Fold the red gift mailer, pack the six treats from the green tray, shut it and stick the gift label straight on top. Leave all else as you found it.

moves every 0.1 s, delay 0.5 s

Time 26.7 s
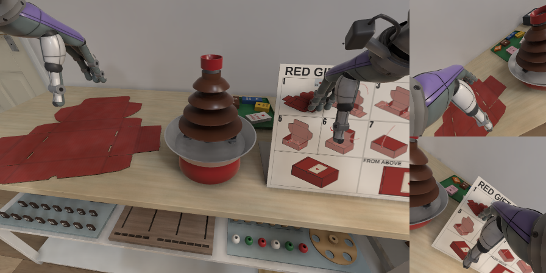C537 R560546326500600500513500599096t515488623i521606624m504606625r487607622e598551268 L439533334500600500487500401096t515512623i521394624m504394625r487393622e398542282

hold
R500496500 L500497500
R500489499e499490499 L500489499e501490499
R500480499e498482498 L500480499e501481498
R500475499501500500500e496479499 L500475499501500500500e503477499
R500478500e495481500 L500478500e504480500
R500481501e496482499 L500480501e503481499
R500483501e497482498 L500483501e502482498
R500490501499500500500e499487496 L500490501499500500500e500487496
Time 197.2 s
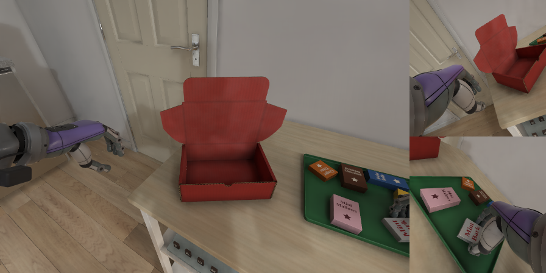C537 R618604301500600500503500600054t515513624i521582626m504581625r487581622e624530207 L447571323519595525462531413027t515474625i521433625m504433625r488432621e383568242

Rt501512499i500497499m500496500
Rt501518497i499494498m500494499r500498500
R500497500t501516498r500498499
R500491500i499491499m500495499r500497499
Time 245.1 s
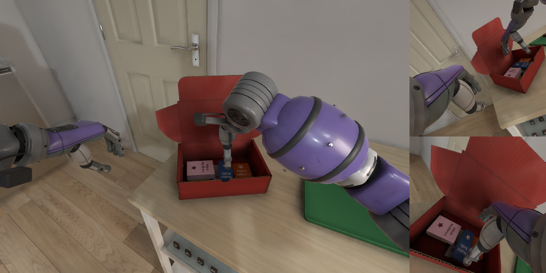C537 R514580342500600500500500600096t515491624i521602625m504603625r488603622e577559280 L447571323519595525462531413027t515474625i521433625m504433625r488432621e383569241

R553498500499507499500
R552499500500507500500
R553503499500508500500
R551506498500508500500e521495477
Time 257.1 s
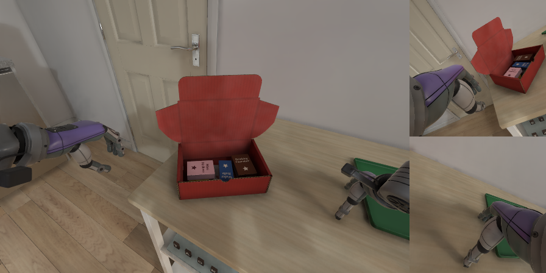C537 R593605319490599512570499571096t515489623i521603625m504605626r487606622e618560229 L447571323519595525462531413027t515474625i521433625m504433625r488432621e383569242

R531500500500509499500e503492497
R531500500500509499500r500500501
R531500500501509500500
R530500500501509500500
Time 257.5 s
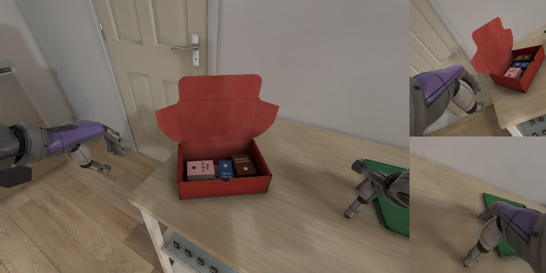C537 R602605319491599513576499565096t515489623i521603625m504605626r488605621e619558228 L447571323519595525462531413027t515474625i521433625m504433625r488432621e383569242

R532500500500509500500r499501500
R531500500500509500500
R528500500500508499500
R517500500500505499500
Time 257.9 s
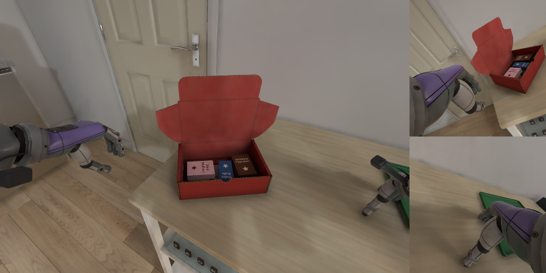C537 R616605319493599514584498554096t515489623i521603625m504605626r488606621e620556226 L447571323519595525462531413027t515474625i521433625m504433625r488432621e383569242

R506500500
Rr500501499
hold
R502500500500501500500
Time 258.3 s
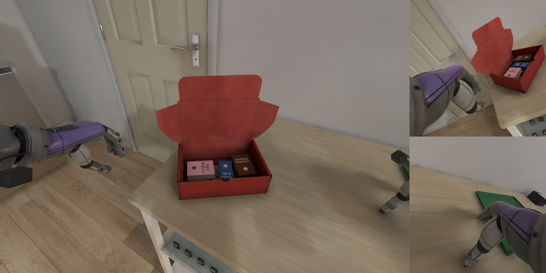C537 R629605319494599515591499542096t515489623i521603625m504605626r488605622e620555226 L447571323519595525462531413027t515474625i521433625m504433625r488432621e383569241

R515500500500504500500
R529500500500508500500
R535500500500510500500
R535500500500510500500
R536500500500510500500
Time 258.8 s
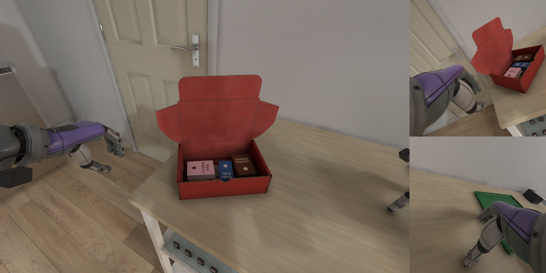C537 R634605320496599515592498538096t515489623i521603625m504605626r487605622e620555227 L447571323519595525462531413027t515474625i521433625m504433625r488432621e383569242

R536500500500510500500
R535500499500510499500
R533500500500509499500r500502500e496498515
R525499500500507499500
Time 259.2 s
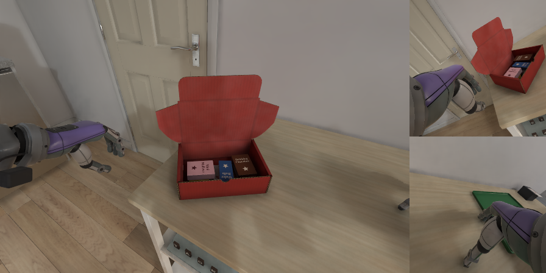C537 R644605320497599515596499529096t515489623i521603625m504605626r488605621e619556229 L447571323519595525462531413027t515474625i521433625m504433625r488432621e383569242

R515499500500504499500
R510500499500503499500r499500500
R509500499501503499500
hold
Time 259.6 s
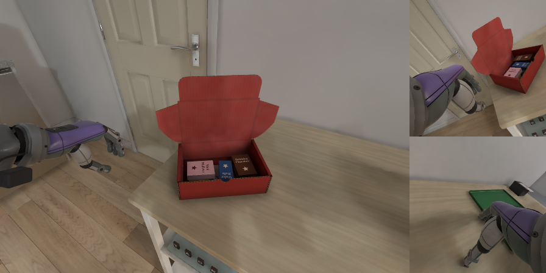C537 R660605319499599515599499514096t515489623i521603625m504605626r488605621e618557234 L447571323519595525462531413027t515474625i521433625m504433625r488432621e383569242

R502500500
Rr501500500
hold
R498498500t500506501i500499500m500498500r501498500 Lt500502500i500497500m500497500r500497500
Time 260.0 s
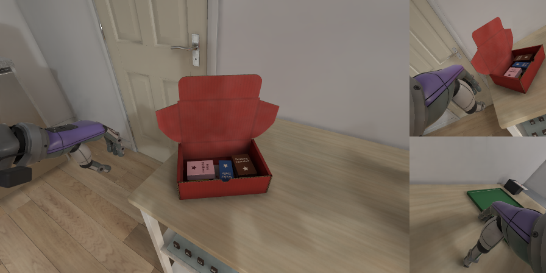C537 R668605319500599515600499507096t515489623i521603625m504605626r488606622e616556239 L447571323519595525462531413027t515474625i521433625m504433625r488432621e383569242

R489486500500497500500t500511501i500493500m500492500r500492500 Lt500508500i500492500m500492500r500492500
R479474501500494500500t500514501i500490500m500489500r500489500 Lt500509500i500491500m500491500r500491500
R473473502500490497500t500512500m500489500r500489500 Lr500494500
R470478505501486494500t500511500i500491499m500488500r500489500
R470481506501485493500t500511500i500489500m500488500r500489500
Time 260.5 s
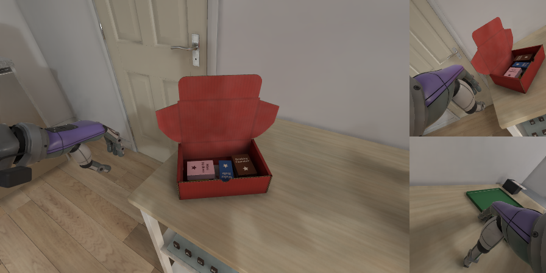C537 R670605319501599516600498505096t515489623i521603625m504605626r488606622e616556239 L447571323519595525462531413027t515474625i521433625m504433625r488432621e383569242

R470481506501486493500t500505500i500488500m500488500r500489500
R470481505502485493500t500504500i500495500m500495500r500490500
R470482505502485493500t500503500i500495500m500495500r500495500
R471482505501486493500m500496500r500496500
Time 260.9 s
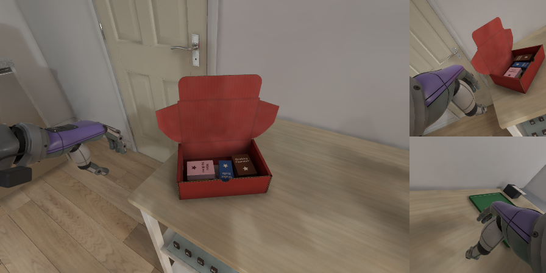C537 R662597320502599516599496513075t515503625i521592626m504594625r488595622e619554235 L447571323519595525462531413043t515482625i521424625m504424625r487423622e383569242

R471482506501486493500t500503500
R471482506502485492500i500498500
R471483506502485493500t501508499i500495499m500498499e503491494
R470486509503485496500t500501500i500499500m500500499
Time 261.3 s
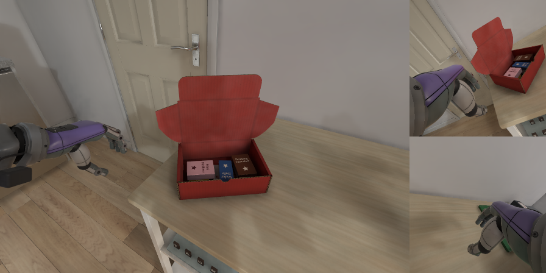C537 R649588322510598520592484534053t515512625i521580625m504580626r488581622e621551228 L447571323519595525462531413045t515483625i521423625m504423625r487423622e383569242

R468490513503484498500i500501500m500501500
R467492515503483499500
R468492515504483500500
R468492515504483500500
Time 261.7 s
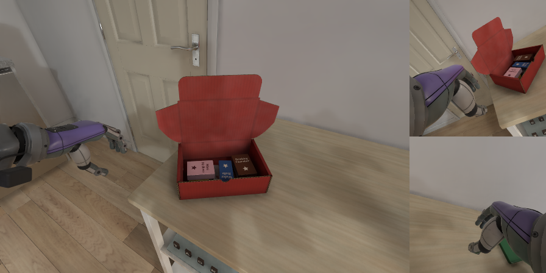C537 R636580325516595525580472553046t515516625i521577626m504577626r488577622e622549225 L447571323519595525462531413045t515483625i521423625m504423625r487423622e383569242

R467493515504483499500
R468493515504483499500
R468493515504483500500
R468492515504484500500
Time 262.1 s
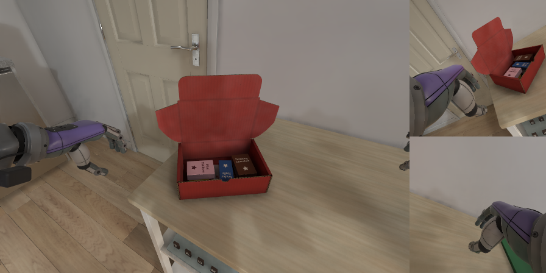C537 R623575330514593533564466569044t515517625i521576625m504577625r488577622e622547225 L447571323519595525462531413045t515483625i521423625m504423625r487423622e383568242

R468492515504484499500e497502511
R468492515504483499500
R469493515504483499500 L501499502501499499500
R468493515504483499500 L506494514504494498500
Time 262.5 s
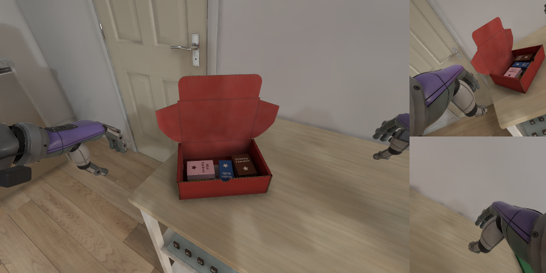C537 R608571337506591541544461581045t515517625i521577625m504577625r488577622e622549227 L447571323519595525462531413045t515483625i521423625m504423625r487423622e383568242

R467492515504483499500 L510489527508488496500e512507524
R468493516503483500500 L511487534510485496500
R468492516503484500500 L512487535510485495500
R468492515504484499500 L513486534511485495500
